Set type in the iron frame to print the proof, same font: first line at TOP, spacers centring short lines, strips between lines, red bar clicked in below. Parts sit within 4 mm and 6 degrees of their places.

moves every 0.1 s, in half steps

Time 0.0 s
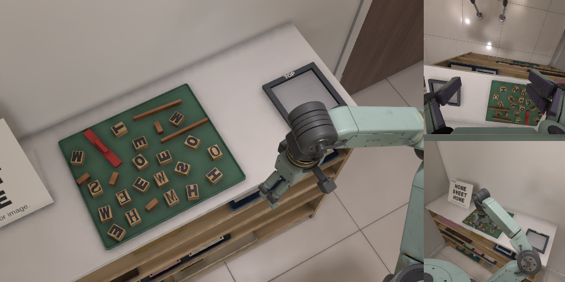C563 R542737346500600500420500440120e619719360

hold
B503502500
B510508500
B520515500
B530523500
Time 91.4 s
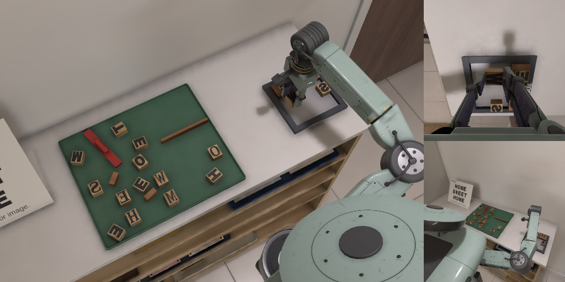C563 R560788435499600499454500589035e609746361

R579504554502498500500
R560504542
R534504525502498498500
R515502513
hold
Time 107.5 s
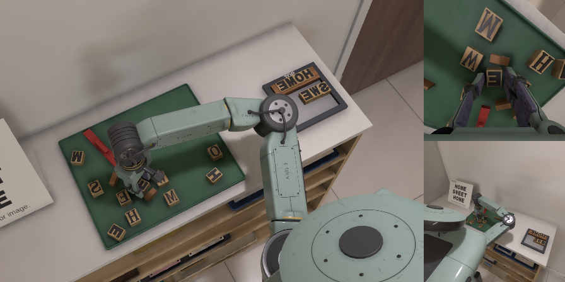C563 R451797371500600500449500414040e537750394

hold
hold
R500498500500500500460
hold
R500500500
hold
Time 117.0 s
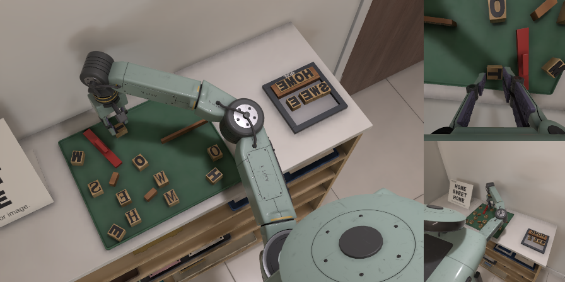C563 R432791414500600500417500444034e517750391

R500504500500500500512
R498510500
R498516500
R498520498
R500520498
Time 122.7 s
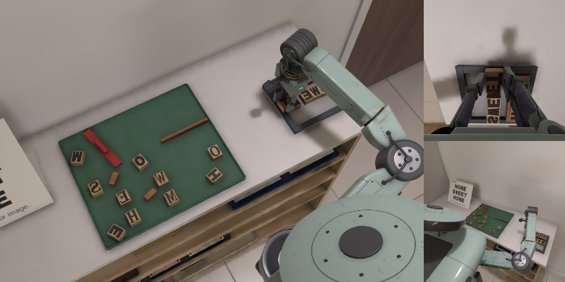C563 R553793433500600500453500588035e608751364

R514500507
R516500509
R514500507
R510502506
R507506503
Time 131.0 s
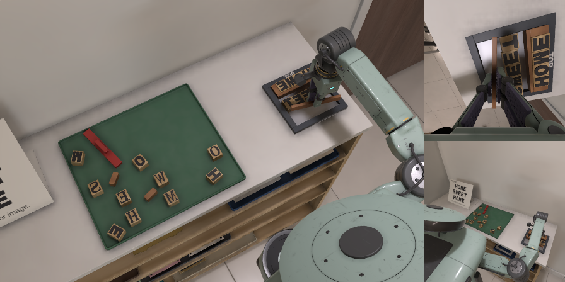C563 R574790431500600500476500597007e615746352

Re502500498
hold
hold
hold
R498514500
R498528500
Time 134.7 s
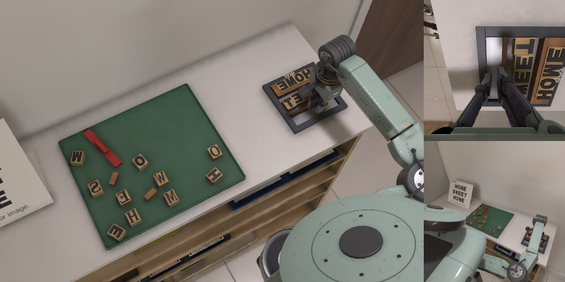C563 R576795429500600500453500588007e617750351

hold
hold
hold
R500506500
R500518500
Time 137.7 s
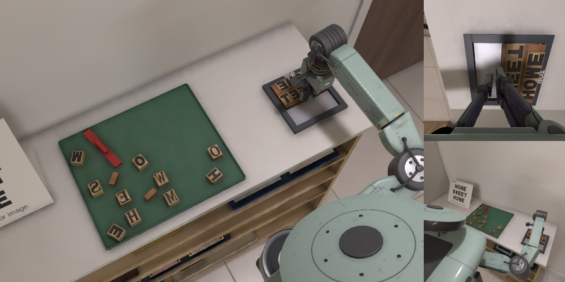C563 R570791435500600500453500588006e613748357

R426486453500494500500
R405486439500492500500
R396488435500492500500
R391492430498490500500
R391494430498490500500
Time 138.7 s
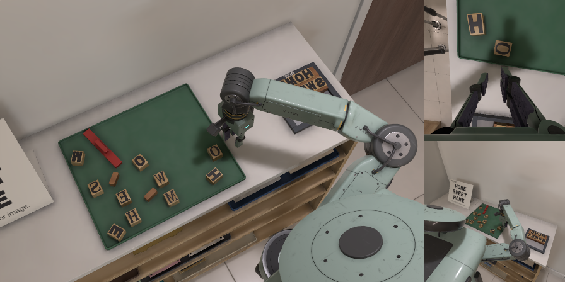C563 R511787398501600500439500579025e598737368

R391504430498492502500e428512563
R391506432498492502500
R393506433500490500500e408500555
R389506430500490500500e394510558
R391506432498492502500e391502544
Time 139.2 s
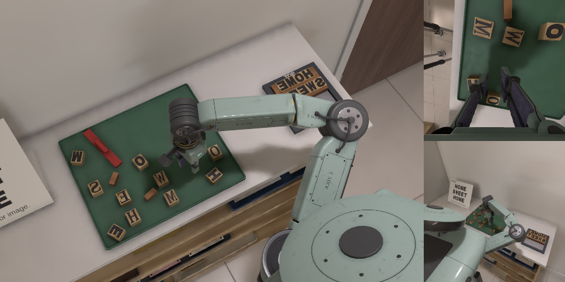C563 R481789379501600500432500573025e574738384

R393506431498492502500e387502535
R401504438500492502500e386516531
R415504447500492502500e400516522
R436506459500494502500
R462504476
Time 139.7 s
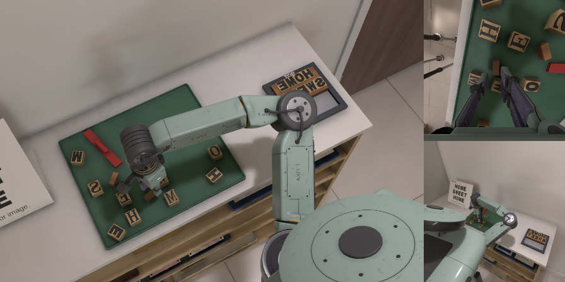C563 R459791365501600500427500569025e546739391

R481502490
R493502497
hold
R500500500
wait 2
R500510502500498500500
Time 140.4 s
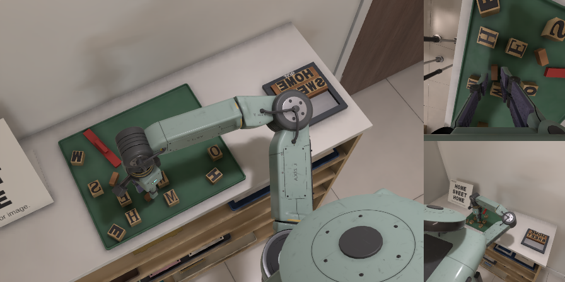C563 R457791364500600500428500569025e543739391

R500522502
R500526502
R500524500
R500518500
R500512500
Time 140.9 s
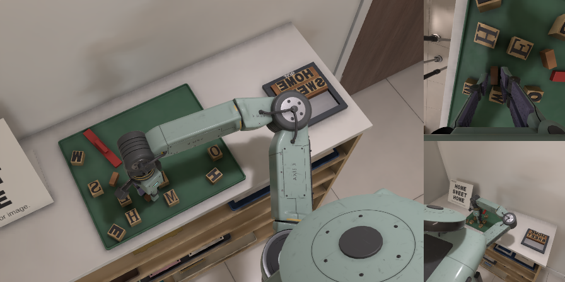C563 R457797365500600500427500568025e543742392

hold
R500502500
hold
hold
R500500500500500500475
hold
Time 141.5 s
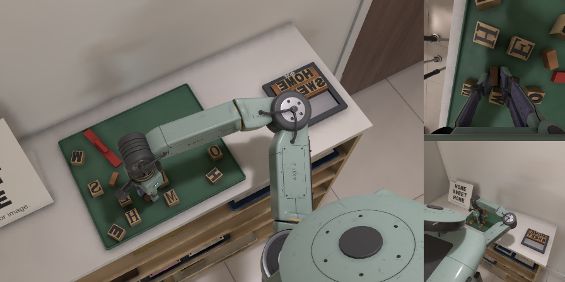C563 R457797365500600500427500568022e543742392

hold
hold
hold
hold
hold
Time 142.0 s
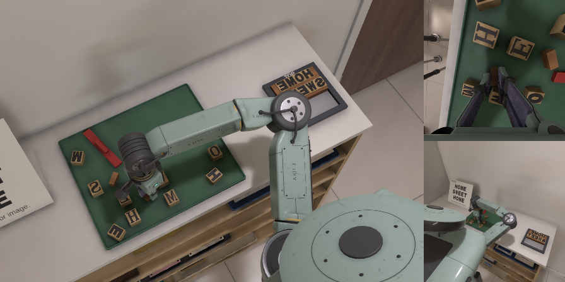C563 R457797365500600500427500568014e543742392

hold
R500498500
R500490500
R500480500
R500470500
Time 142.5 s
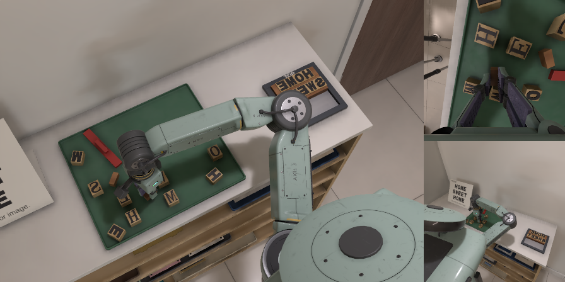C563 R457794365500600500427500568014e543741392

R502464500
R509470504498504500500
R521480514500510500500
R550486530500520498500
R577488545500532498500
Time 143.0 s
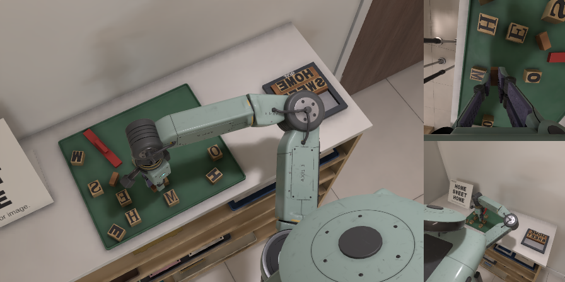C563 R465788369500600500435500576014e550738390

R598488556500542500500
R610490562500546500500
R614492565500546498500
R614494565500546498500
R612496564500548498500
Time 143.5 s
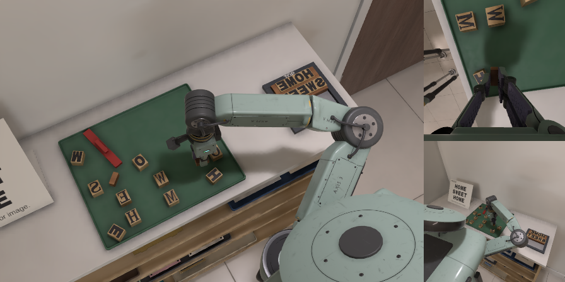C563 R492786384499600500469500595014e582740381

R610496564500548498500
R611498566500546498500
R612502566500546498500
R612504564502546498500
R614504565502548498500
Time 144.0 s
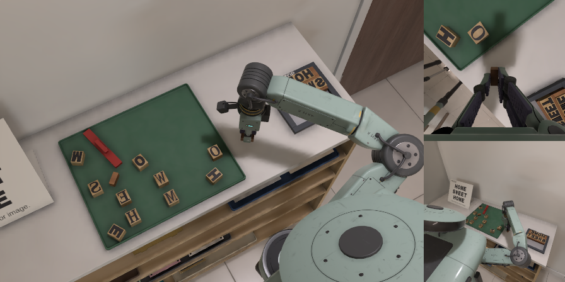C563 R527786403500600500518500598014e604744365

R611504566500546500500
R611504566500548500500
R612506566502548498500
R614506565502548498500
R611506566502546498500
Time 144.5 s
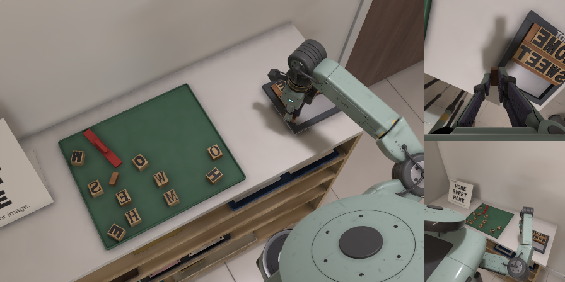C563 R558787420499600499559501581014e614746354

R613506568502546498500
R608506565502546498500
R603506561502544500500
R590506554502536500500
R569506542502528498500
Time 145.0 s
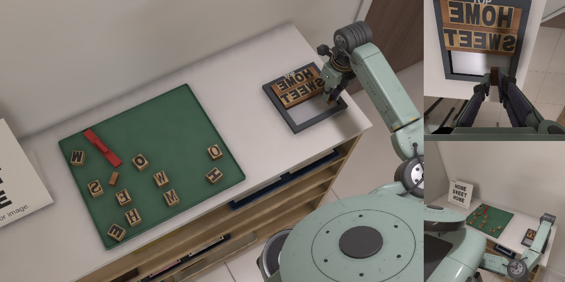C563 R585788436499600500585501552014e615747352

R538504526502518498500
R517502513502508498500
R505502505
hold
R498500502500500500500
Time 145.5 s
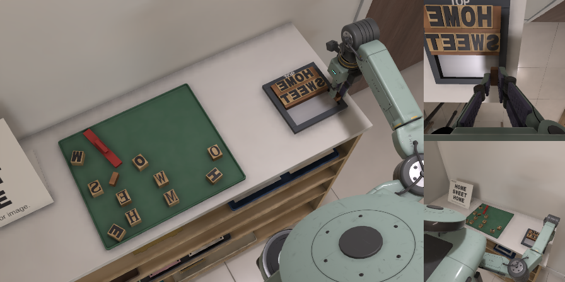C563 R589789438500600500588500547014e615747353

hold
R498502500
R498514500
R498528500
R500532500
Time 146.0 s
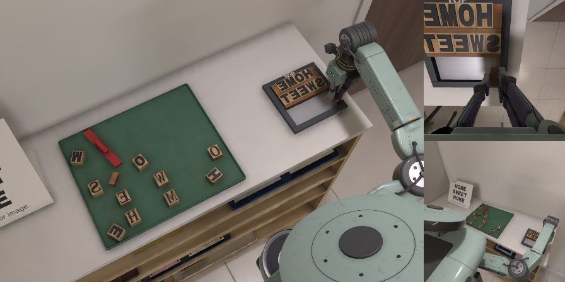C563 R589792438500600500588500547014e615749354

R500526500
R502520502
R505514503
R505508503
hold
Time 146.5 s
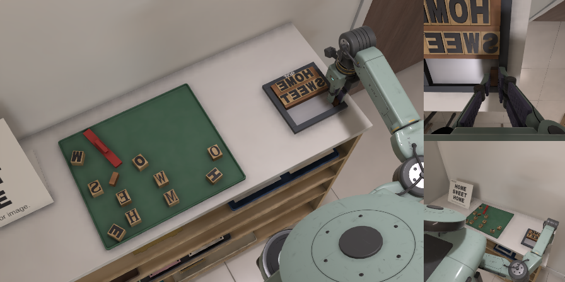C563 R590797439500600500588500547014e616751354

hold
R500500500
hold
hold
R500500500500500500532
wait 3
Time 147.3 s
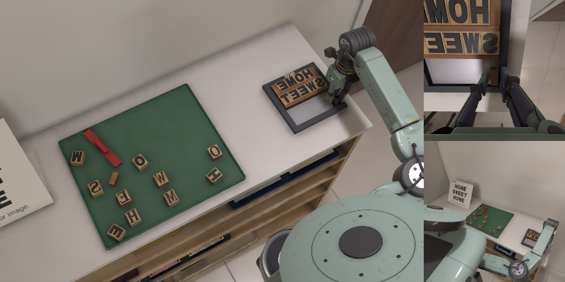C563 R590797439500600500588500547028e616751354

hold
hold
hold
hold
R500492500
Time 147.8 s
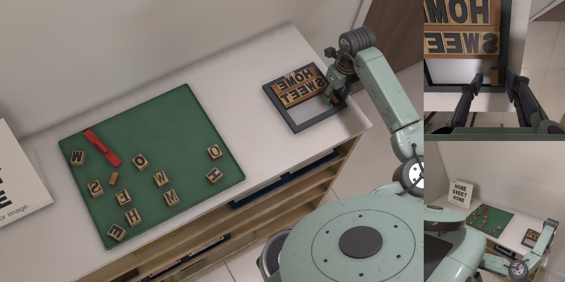C563 R590797439500600500588500547046e616751354

R500478500
R495470497
R488474492
R468480476500498500500
R439484456500494500500
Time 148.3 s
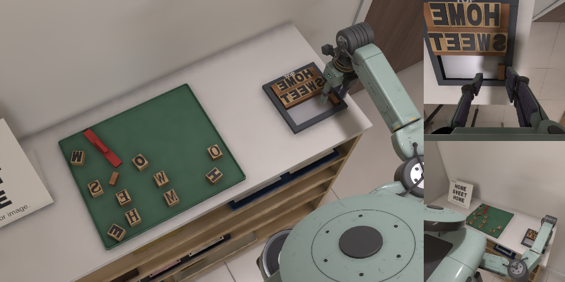C563 R584791435500600500588500548046e615748353

R413484439500492500500
R401486431498492500500
R394490427498490500500
R394494425498490500500
R391496423498492502500
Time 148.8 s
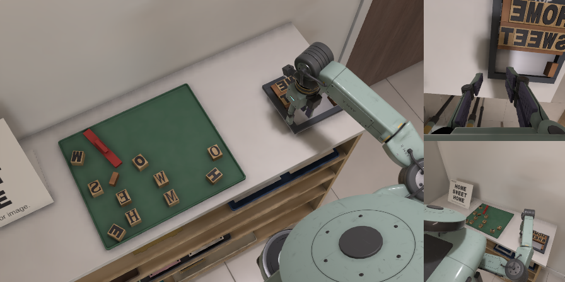C563 R557788416501600501583499555046e616743349

R394498425498492502500
R392502425498490502500
R389504424498490502500
R389506424498490500500
R391506423498490500500e458488550
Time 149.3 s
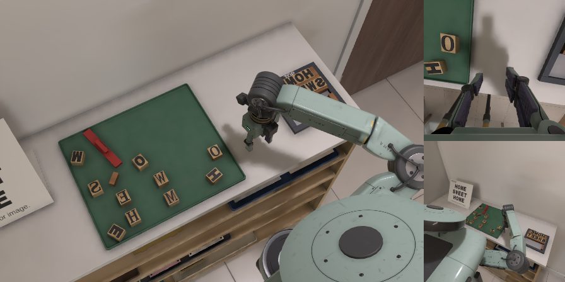C563 R527789396501600501578499563046e609738356

R394506425498492502500e452504562
R396506428498492502500e442502564
R404506435498492502500e435514569
R423506447498494502500e441514558
R447504462498496502500e457504536
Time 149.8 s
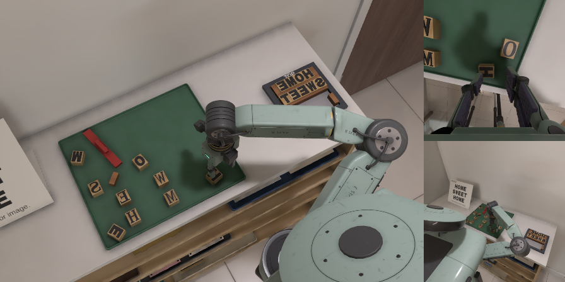C563 R503790379500600500574500568046e594739372

R471504480
R488504492500498500500
hold
hold
hold
R500510500498502500500
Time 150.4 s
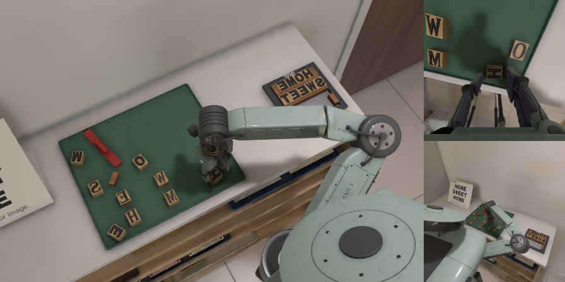C563 R500791377500600500573500568046e590738375

R500522500498504500500
R500526502
R500522500
R500516500
R500512500
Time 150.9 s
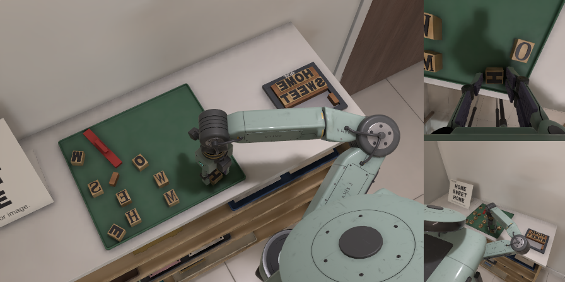C563 R500796378500600499574500567046e590740375

R500506500
hold
hold
R500500500502500500460
R500500500502500500460
R500500500500500500460
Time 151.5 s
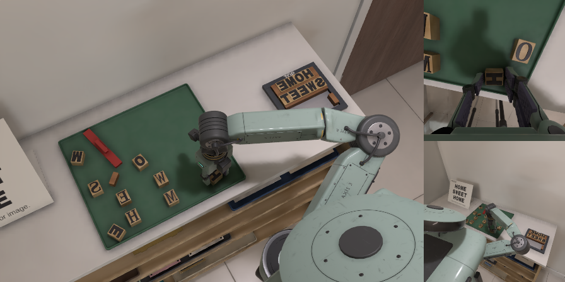C563 R500797378500600500574500567040e590740375

R500500500500500500460
hold
hold
hold
hold
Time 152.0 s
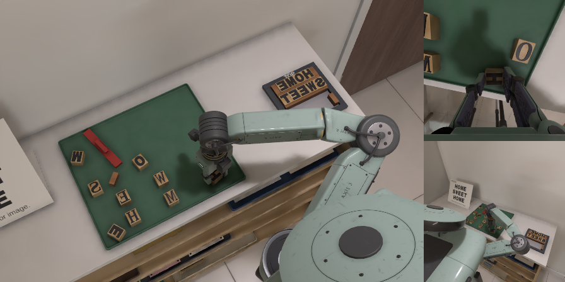C563 R500797378500600500574500567035e590740375

R500494500
R500486500
R500474500
R500466500
R503466503
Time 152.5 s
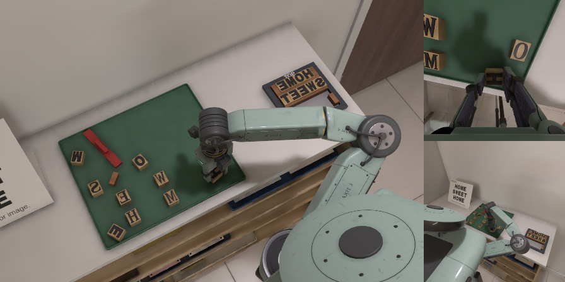C563 R500792378500600500574500567035e590738375

R510474508498496500500
R529480522500486500500
R556484541500474500500
R580486556500464500500
R593490568500458500500e562526456
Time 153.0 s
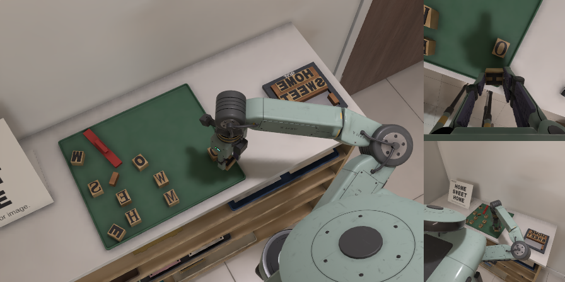C563 R512786386499600500561501579035e599744370

R599492571500454500500e558510446
R602494572502454498500e551500444
R600498573502454498500e540492446
R600500573502454500500e531500456
R600504573502454500500e526498462
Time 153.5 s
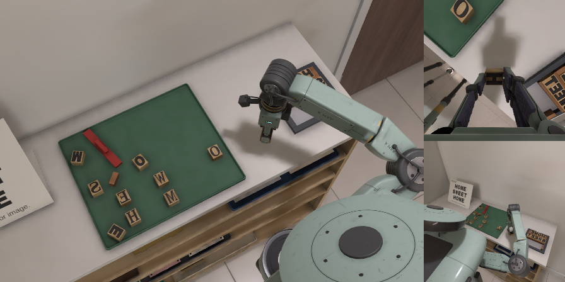C563 R539785405499600499522501598035e612746356

R600506574502452500500e518498471
R600506573502454498500e513504483
R602506574502454498500e507496486
R598508573502454500500e503500495
R595506569504456499500
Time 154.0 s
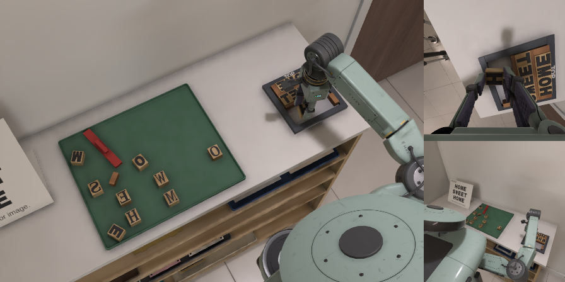C563 R567787425499600499478501597035e615746351

R583508562503460497500
R568508549502468498500e492494510
R544508533502478498500e491480504
R525504519502488498500
R508502510
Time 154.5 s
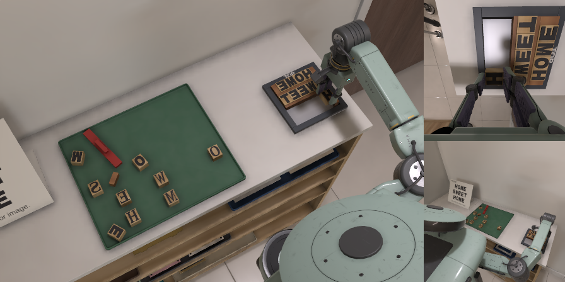C563 R583789436500600499454501589035e614746353

R501502504500498500500
hold
hold
hold
R500514500
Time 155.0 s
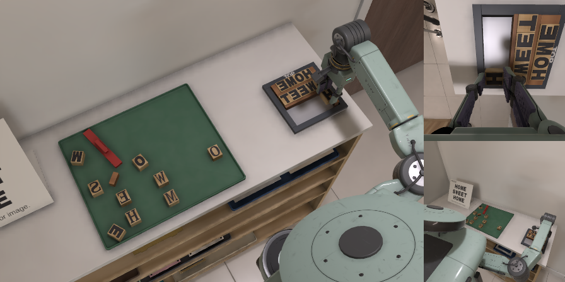C563 R584789436500600499453500588035e614746354

R500528500
R500532500
R500526500502500500500
R504520499
R506512501
